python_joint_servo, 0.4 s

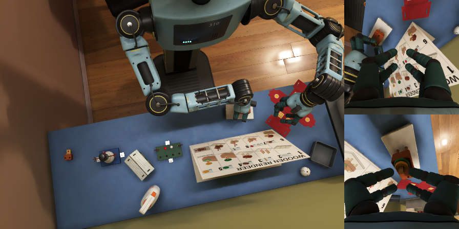R joints 65 -3 -86 90 54 -79 -59, 383 173 822, 19 27 -94, -87 50 -3, 24, tips 19 -20 109, 19 20 109, -19 17 109, -19 -17 109. L joints 44 61 -26 116 -96 102 73, 450 267 968, 16 -22 -96, 86 51 3, 17, tips 18 17 131, 19 -16 131, -19 -17 131, -19 16 131. Torso joints 641. Base. Camera 529 -186 1869, -18 4 -98, 19 98 0
right.servo_j([1.133, -0.056, -1.493, 1.564, 0.935, -1.384, -1.035])
right.gripper.move(0.024)
right.move_thumb(0.019, -0.020, 0.109)
right.move_index(0.019, 0.020, 0.109)
right.move_middle(-0.019, 0.017, 0.109)
right.move_ring(-0.019, -0.017, 0.109)
left.servo_j([0.773, 1.072, -0.461, 2.032, -1.684, 1.779, 1.272])
left.gripper.move(0.017)
left.move_thumb(0.018, 0.017, 0.131)
left.move_index(0.019, -0.016, 0.131)
left.move_middle(-0.019, -0.017, 0.131)
left.move_ring(-0.019, 0.016, 0.131)
torso.move(0.641)
base.move(0.000, 0.000, 0.000)

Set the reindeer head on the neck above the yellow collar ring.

right.servo_j([1.182, -0.062, -1.437, 1.600, 0.983, -1.453, -1.027])
right.gripper.move(0.023)
right.move_thumb(0.019, -0.019, 0.109)
right.move_middle(-0.019, 0.020, 0.109)
right.move_ring(-0.019, -0.019, 0.109)
left.move_ring(-0.019, 0.017, 0.131)
